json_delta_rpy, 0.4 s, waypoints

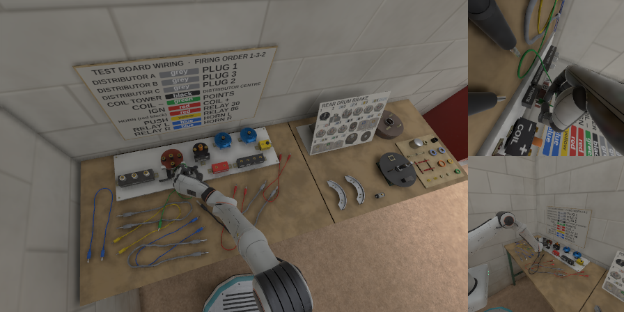R 835 329 72, 94 11 -32, -10 99 4, 0, tips 25 52 155, 26 77 157, 10 64 89, -14 62 79, -31 59 72. Base. Camera 445 240 989, 43 -14 -89, -9 -99 11

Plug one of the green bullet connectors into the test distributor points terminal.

{"arm": {"position": {"x": 0.4, "y": -0.6, "z": -1.8}, "rotation": {"roll": 0.3, "pitch": 0.5, "yaw": 0.0}, "thumb": {"thumb_x": 0.9, "thumb_y": 9.0, "thumb_z": -4.0}, "index": {"index_x": 2.0, "index_y": -9.0, "index_z": -5.0}, "middle": {"middle_x": -0.1, "middle_y": 0.1, "middle_z": 0.9}, "ring": {"ring_x": -0.3, "ring_y": -0.5, "ring_z": -0.2}, "little": {"little_x": 1.6, "little_y": -0.3, "little_z": 0.9}}}
